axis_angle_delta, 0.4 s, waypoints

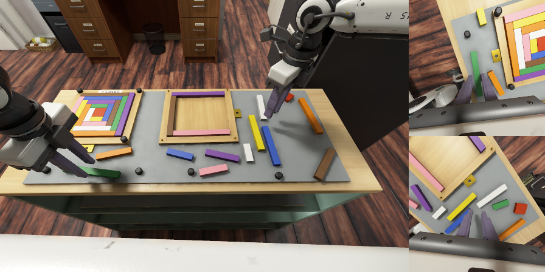R 515 -192 74, 0 1 -100, 69 -72 0, 26. L 326 314 49, 0 -1 -100, 100 -9 0, 27. Base. Head 2 55. Camera 142 2 461, 58 2 -82, 3 -100 0

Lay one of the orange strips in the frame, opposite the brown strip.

right position: 2.8 -11.3 -0.2; rotation: 0.00 0.00 -1.00 24.9
left position: 0.0 0.0 0.0
base: 0.0 0.0 0.0
